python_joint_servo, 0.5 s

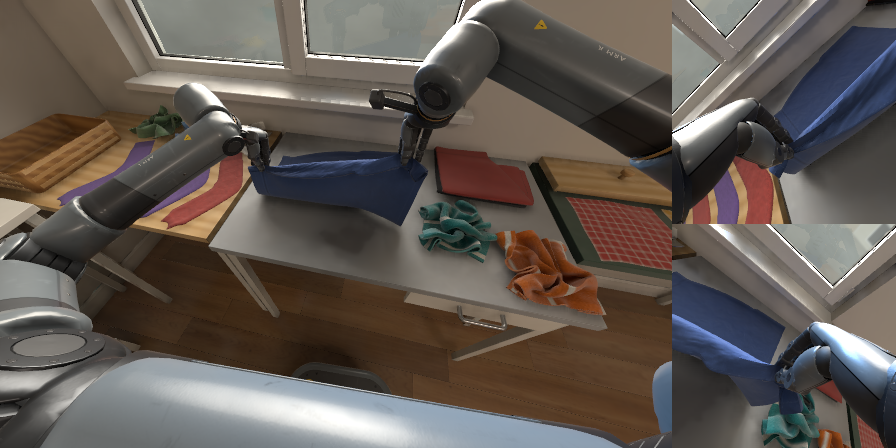R joints 80 60 -55 103 -115 89 -116, 561 -81 1002, 0 1 -100, 99 -11 0, 0, tips 16 40 123, 24 56 125, 6 55 125, -13 48 121. L joints 30 65 -23 114 54 -74 36, 604 287 910, 0 0 -100, -99 11 0, 1, tips 17 -40 124, 24 -56 126, 6 -58 125, -13 -49 121. Torso joints 552. Base. Head 8 52. Camera 119 10 1300, 61 9 -79, 14 -99 0
right.servo_j([1.395, 1.042, -0.963, 1.800, -2.012, 1.545, -2.021])
right.gripper.move(0.000)
right.move_thumb(0.016, 0.040, 0.123)
right.move_index(0.024, 0.056, 0.125)
right.move_middle(0.006, 0.055, 0.125)
right.move_ring(-0.013, 0.048, 0.121)
left.servo_j([0.521, 1.138, -0.401, 1.991, 0.935, -1.292, 0.620])
left.gripper.move(0.001)
left.move_thumb(0.017, -0.040, 0.124)
left.move_index(0.024, -0.056, 0.126)
left.move_middle(0.006, -0.058, 0.125)
left.move_ring(-0.013, -0.049, 0.121)
torso.move(0.552)
base.move(0.000, 0.000, 0.000)
head.move(0.141, 0.908)

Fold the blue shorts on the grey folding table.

right.servo_j([1.397, 1.048, -0.959, 1.811, -2.009, 1.550, -2.017])
right.move_thumb(0.023, 0.079, 0.101)
right.move_index(0.022, 0.029, 0.112)
right.move_middle(0.006, 0.040, 0.117)
left.servo_j([0.513, 1.145, -0.393, 2.003, 0.937, -1.292, 0.623])
left.gripper.move(0.000)
left.move_thumb(0.023, -0.081, 0.099)
left.move_index(0.022, -0.029, 0.112)
left.move_middle(0.006, -0.044, 0.118)
base.move(0.102, 0.000, -0.005)
